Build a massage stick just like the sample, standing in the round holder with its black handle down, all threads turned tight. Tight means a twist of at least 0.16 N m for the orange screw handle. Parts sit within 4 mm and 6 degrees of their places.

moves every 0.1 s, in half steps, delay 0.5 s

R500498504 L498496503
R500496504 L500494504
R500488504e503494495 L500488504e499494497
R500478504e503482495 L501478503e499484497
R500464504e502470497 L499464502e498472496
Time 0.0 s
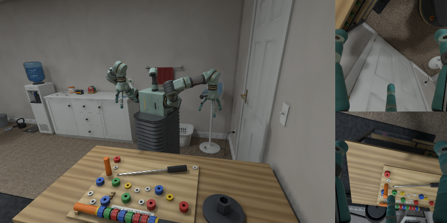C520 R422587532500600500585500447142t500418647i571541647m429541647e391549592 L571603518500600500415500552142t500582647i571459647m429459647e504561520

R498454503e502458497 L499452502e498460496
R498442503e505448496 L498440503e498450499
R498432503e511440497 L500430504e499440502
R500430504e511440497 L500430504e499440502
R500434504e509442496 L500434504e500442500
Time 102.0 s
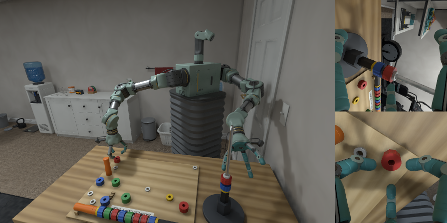C520 R415652472500600500522500598053t500465635i530517635m470517635e419567533 L572615387490550414545425451142t500582647i571459647m429459647e622561482

R499516497i496497500m504498500
R499510497t500497501i496497500m504498500
Rt500502499i499500499m501500499
Rt500505498i496498498m503498498
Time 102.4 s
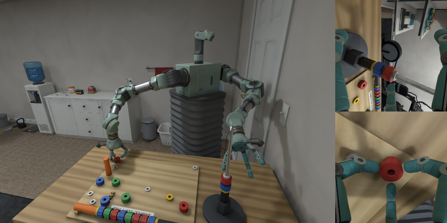C520 R414661472500600500522500598043t500471633i526515633m475515632e420573532 L572615387490550414545425451142t500582647i571459647m429459647e622561482

Rt500508497i493497496m506497496
Rt500507498i492496496m508496496
hold
R499500497i492495496
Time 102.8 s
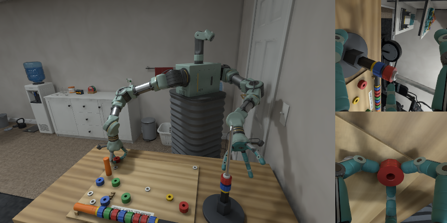C520 R415663472500600500522500598039t500470633i523513633m478513633e421575531 L572615387490550414545425451142t500582647i571459647m429459647e622561482

R499482497
R500458496
R509424489e491448532
R522400483e488434528
R544390463e487434514
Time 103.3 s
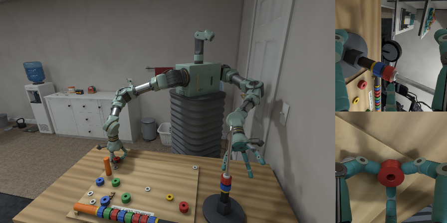C520 R415663472500600500522500598035t500474632i522513632m478513631e421575531 L572615387490550414545425451142t500582647i571459647m429459647e622561482

R568394447e487442490
R586406432500498500500e489454468
R595414424502496501500e490464450
R599420421e491470444
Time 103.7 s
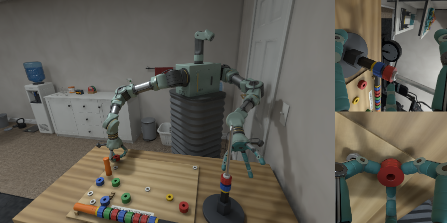C520 R415656472500600500522500598035t500474632i522513632m479513631e420569532 L572615387490550414545425451142t500582647i571459647m429459647e622561482

R600422419501494498500e494474434
R603426419e499478423
R603426419501494498500e502478418
R604426417
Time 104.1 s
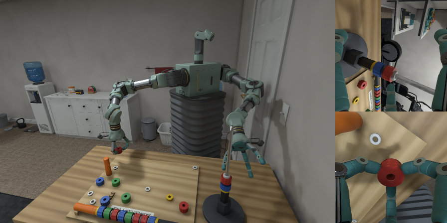C520 R423641466500600500522500598035t500474632i522513632m479513631e418563529 L573615387490550414545425451142t500582647i571459647m429459647e622561482

R604426417500494500500
R604426417
R604428417500494500500
R604426417
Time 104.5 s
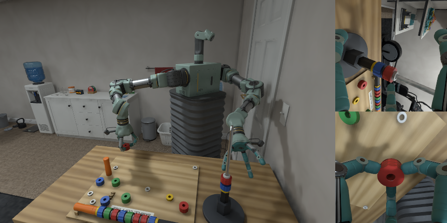C520 R441626452500600500519500598035t500474632i522513632m479513631e417558511 L572615387490550414545425451142t500582647i571459647m429459647e622561482

R604426417501494498500
R604426417
R604426417501494498500
R604426417
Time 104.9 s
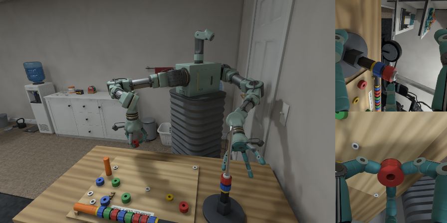C520 R455616441499600500516500599035t500474632i522513632m479513631e419554498 L572615387490550414545425451142t500582647i571459647m429459647e622561482

R604424417500496500500 L499500495
R604424417500496500500 L499480495
R604424417500494500500t500506496m507497497e584454408 L499452495
R604426417e590448413 L499422495
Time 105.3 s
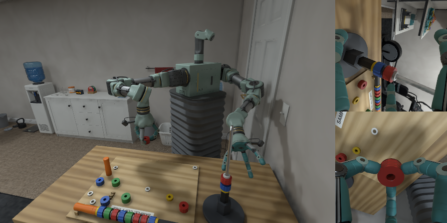C520 R473602427500600500513500599035t500474632i522513632m479512631e428548474 L572615387490550414545425451142t500582647i571459647m429459647e622561482

R604424417500494500500e598440418 L500402496
R604424417 L500392496
R604424417500494500500 L499386495
R604426417 L499386495
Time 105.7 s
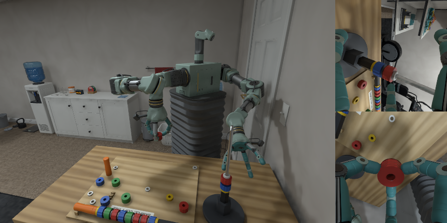C520 R489591415500600501511499599035t500474632i522513632m479513631e440542457 L572614387490550414545425451142t500582647i571459647m429459647e622559482

R604426417498494499500 L498388492
R606426418 L498402487
R608426422498494499500 L498420480e507428511
R615428430 L495442472
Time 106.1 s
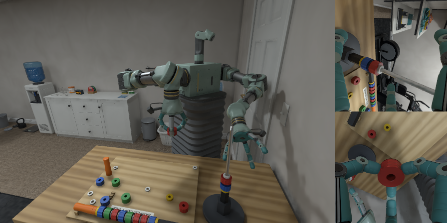C520 R505578403500600501508499600035t500474632i522513632m479513631e456534444 L573599387490550414545425451142t500582647i571459647m429459647e625547481

R620434440500494500500 L496460467
R621456459 L495478472
R616480475500494500500
R596508482
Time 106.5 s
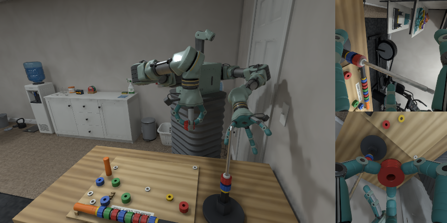C520 R521567391500600500506500600035t500474632i522513632m479513631e477525436 L573582386490550414545425451142t500582647i571459647m429459647e624535482

R572526479
R543526481
hold
R506508490498500499500
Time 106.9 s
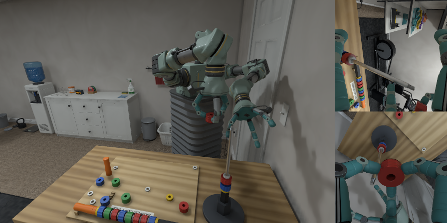C520 R538557383500600501503499600035t500474632i522513632m479513631e495518433 L572575383490550414544425451142t500582647i571459647m429459647e622531482

Ri492496496m508498497
hold
hold
R501510494 L504502493
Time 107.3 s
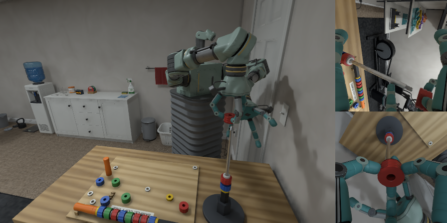C520 R551560381500600501501499600035t500474632i522513632m479513631e509519432 L572575383490550414545425451142t500582647i571459647m429459647e621531482

R504518493 L508502493
R502524492
R502528492
R500534493
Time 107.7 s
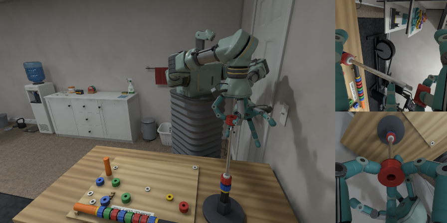C520 R552560380500600500501500600035t500474632i522513632m479514632e509520432 L572575383490550414544425451142t500582647i571459647m429459647e621531482

R499540495t500504498i494496497m506497497
R499542495t500501499i498499499m502499499
R499540495t500499500i501500500m499500500
R500532496t500498500i501501500m498501500
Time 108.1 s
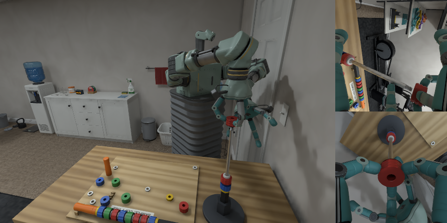C520 R552562380500600500501500600035t500474632i522513632m479514632e509521431 L573575383490550414545425451142t500582647i571459647m429459647e622531482

R499522495t500497500i502502500m497502500
Rt500496500i503502500m497502500
Rt500493504i507503504m494504504
Rt500495505m494503505
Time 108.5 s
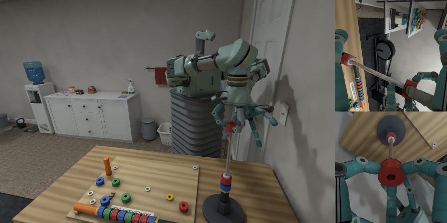C520 R552567380500600500501500600036t500474632i522513632m479513632e507524431 L573574383490550414545425451142t500582647i571459647m429459647e622531482

hold
hold
hold
R501478494 L495528493
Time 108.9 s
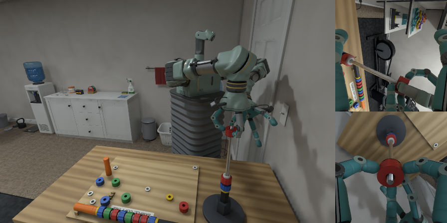C520 R552571380500600500501500600042t500470632i525515632m476515632e506526430 L573574383490550414544425451142t500582647i571459647m429459647e622531482

R499450495t500503498i496498497m503498496 L493554492
R492414498t500506496m504497496 L495588493
R477398503i496498497 L497608494
R442420517t500502498i497498499m503498499 L500620496
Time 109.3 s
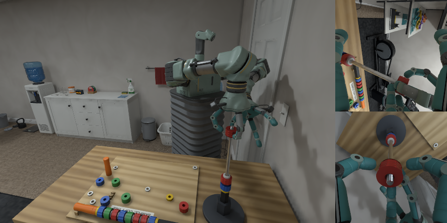C520 R552571380500600500501500600054t500465637i530517636m470518637e506526430 L573574383490550414544425451142t500582647i571459647m429459647e622531482

R403460532i496498499m504498499 L500626496
R374508542 L500624496
R363540545t500501500i498499500 L496618495
R370568545t500502500m501499500 L496598495
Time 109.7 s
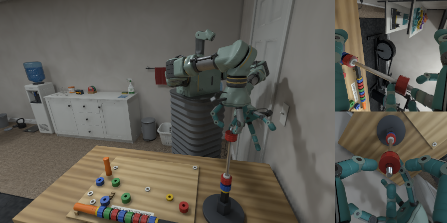C520 R552565380500600500501500600048t500469635i528516634m472516634e507523431 L572580383490550414545425451142t500582647i571459647m429459647e621535482

R384590541t500503499i498499499m501499499 L499578497
R403610536t500505499i496497498m504497498 L505554503
R416622530t500501500i501500500m500500501 L507538508
R422630526i501501501m499501501 L507526516
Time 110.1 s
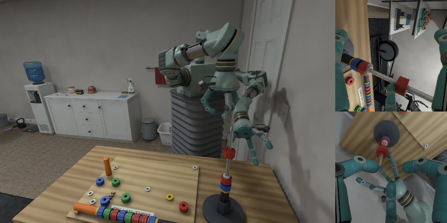C520 R541556385500600499501501600041t500471633i524514633m476514633e495517434 L573598383490550414545425451142t500582647i571459647m429459647e621549481

R421632524m498501501 L503518518
R420632525 L501512514
R418632526
R417632528
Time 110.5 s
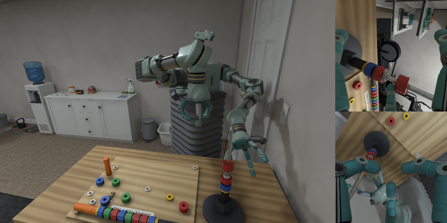C520 R521567392500600499501501600035t500474632i522513632m478513632e472525438 L572611383490550414544425451142t500582647i571459647m429459647e620559481

R419632527 L498504496
R419632527
R422632526
R420632525
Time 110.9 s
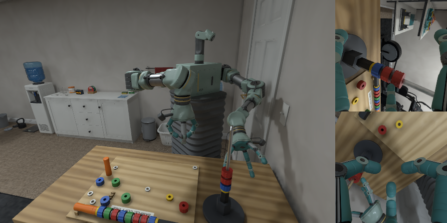C520 R509587397500600500501500600037t500474632i522513633m477513633e458537443 L574614386490550414545425451142t500582647i571459647m429459647e623561482

R420632525
R419634527
R419634527
R419634527
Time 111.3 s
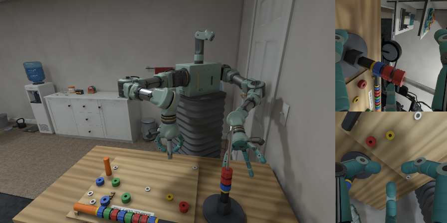C520 R495610402500600500501500600037t500473632i522513633m477513633e446548451 L573614387490550414544425451142t500582647i571459647m429459647e624561482

R423630525
R432614521
R446592517
R464560509
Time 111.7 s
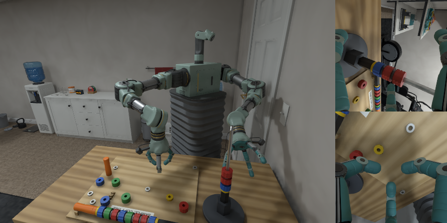C520 R483630407500600500501500600037t500473632i522513633m477513633e440552457 L573614387490550414545425451142t500582647i571459647m429459647e624561482

hold
hold
hold
hold
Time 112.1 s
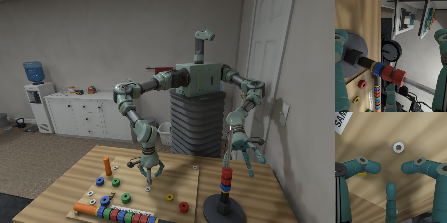C520 R473647411500600500501500600037t500473632i522513633m477513633e439555459 L573614387490550414545425451142t500582647i571459647m429459647e624561482

hold
hold
R499504495 L499506495
hold
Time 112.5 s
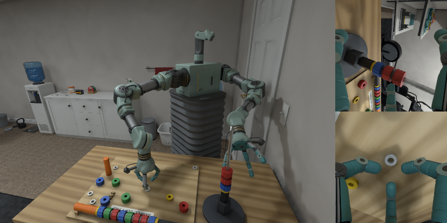C520 R469654413500600500501500600037t500473632i522513633m477513633e439557460 L573614387490550414545425451142t500582647i571459647m429459647e624561482

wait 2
R499530495
R498554496t500505500i497498500m504498500
R498570496t500506500i496497500
R498564496i496497500m504498500
R499548495t500503500i496497500m504498500 L499504495
R498530496t500503500i496497500m504497500
Rt500503500i495498500m504497500
